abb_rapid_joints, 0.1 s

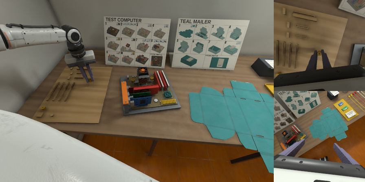R joints 120 56 -69 125 -72 107 -85, 369 -219 389, 42 3 -91, -34 -92 -19, 128. L joints 98 66 -116 80 97 -72 54, 479 475 51, 0 0 -100, 67 -74 0, 18. Torso joints 383. Base. Camera 141 31 528, 59 26 -77, 40 -92 0
T_ROB_R: MoveAbsJ [119.8,56.3,-68.7,125.3,-72.1,107.3,-84.7], vmax, fine, tool0;
T_ROB_R: g_MoveTo 128.0;
T_ROB_L: MoveAbsJ [98.3,65.7,-116.5,79.8,97.0,-71.8,54.1], vmax, fine, tool0;
T_ROB_L: g_MoveTo 18.3;
Set_torso [383.2];
Set_base [0.0,0.0,0.0];

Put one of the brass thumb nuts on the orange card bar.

T_ROB_L: MoveAbsJ [98.7,65.9,-116.4,80.6,96.7,-72.2,54.7], vmax, fine, tool0;
T_ROB_L: g_MoveTo 12.8;
Set_base [0.2,0.0,0.0];
